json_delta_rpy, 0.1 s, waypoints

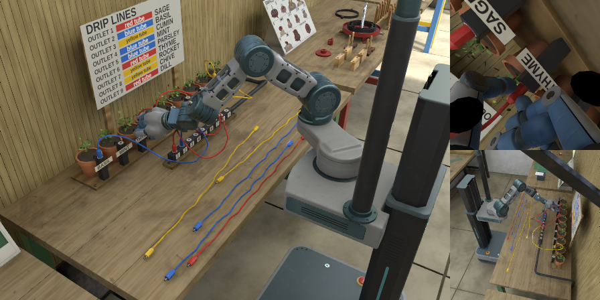R 729 167 116, 88 0 -47, -4 100 -7, 6, tips 0 -29 157, -17 0 122, 0 -4 146, 23 0 94. Base. Camera -216 1057 916, 45 -68 -58, -84 -54 -1

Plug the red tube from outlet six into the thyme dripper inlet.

{"arm": {"position": {"x": -0.5, "y": -3.1, "z": -0.4}, "rotation": {"roll": -0.8, "pitch": 0.1, "yaw": 0.3}, "grip": 0.06, "thumb": {"thumb_x": 0.0, "thumb_y": -15.4, "thumb_z": -0.1}, "index": {"index_x": -6.5, "index_y": 0.0, "index_z": -8.9}, "middle": {"middle_x": 0.0, "middle_y": -9.8, "middle_z": -8.4}, "ring": {"ring_x": 1.0, "ring_y": 0.0, "ring_z": 4.5}}, "base": {"forward": -0.9, "left": 0.0, "turn_left": 0.0}}
